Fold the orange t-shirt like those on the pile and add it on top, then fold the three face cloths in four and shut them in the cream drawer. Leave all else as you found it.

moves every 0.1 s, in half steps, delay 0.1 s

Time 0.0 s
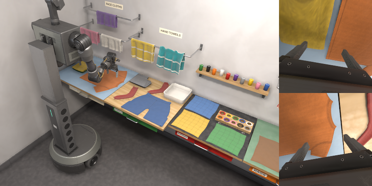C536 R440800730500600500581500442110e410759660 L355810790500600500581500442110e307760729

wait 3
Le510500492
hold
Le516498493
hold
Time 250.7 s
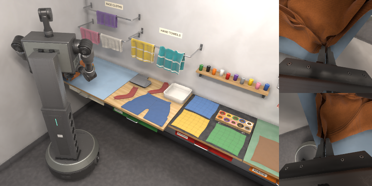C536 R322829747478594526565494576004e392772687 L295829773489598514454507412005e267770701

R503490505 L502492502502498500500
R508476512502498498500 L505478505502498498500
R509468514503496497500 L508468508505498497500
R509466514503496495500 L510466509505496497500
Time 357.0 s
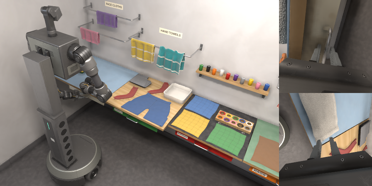C536 R416813680531581550547441566026e436765601 L364854714565546560473588462020e285769675

hold
hold
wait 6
L494500492
L489500485
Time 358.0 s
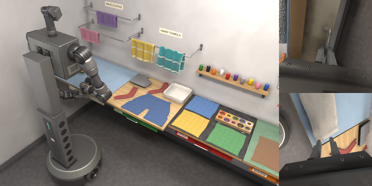C536 R416813680531581550547441566026e436765601 L364854714565546560473588461010e285769675

L483500478e492498492
L475500468502500502500e486498489
L464500453
L456500441
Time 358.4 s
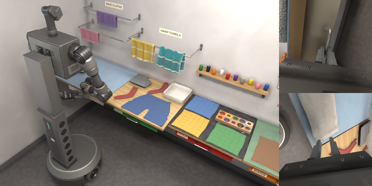C536 R417814681531581550547442566026e436765601 L362854712565546561474589462010e285769674

L451500436
L451500436
L451500438
L453500438
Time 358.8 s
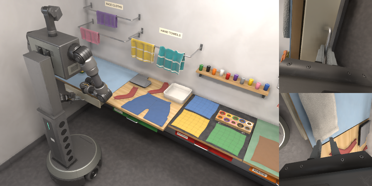C536 R416813681531581550547441566026e436765601 L355854702565546561474589462010e281769668

L451500438
L451500438
L451500438
L451500438
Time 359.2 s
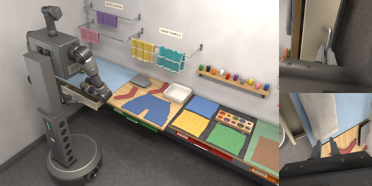C536 R416813681531581550547441566026e436765601 L348854692565545561474589462010e277768662

L449500437
L448500439
L448500439
L450500441
